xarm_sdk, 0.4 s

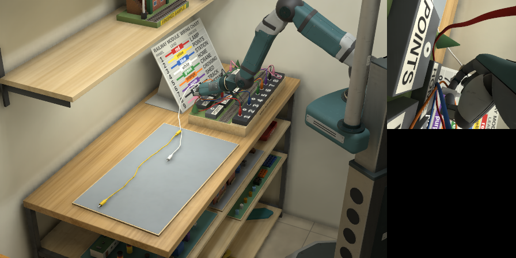R 650 280 912, 80 -19 -57, 29 95 8, 1, tips 17 35 106, 20 56 109, 6 45 63. Base. Camera -1200 1541 2102, 71 -47 -52, -55 -84 0
arm.set_servo_cartesian([650.4, 280.4, 911.7, 172.1, 54.9, 156.8])
arm.set_gripper_position(5)
arm.move_thumb(16.9, 34.8, 106.2)
arm.move_index(19.9, 55.9, 108.6)
arm.move_middle(6.5, 44.8, 62.8)
base.move(0.0, 0.0, 0.0)

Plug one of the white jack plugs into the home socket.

arm.set_servo_cartesian([649.9, 279.8, 912.5, 172.2, 54.8, 157.0])
arm.set_gripper_position(0)
arm.move_thumb(18.8, 42.4, 103.0)
arm.move_index(20.5, 48.0, 104.1)
arm.move_middle(6.5, 44.8, 63.4)
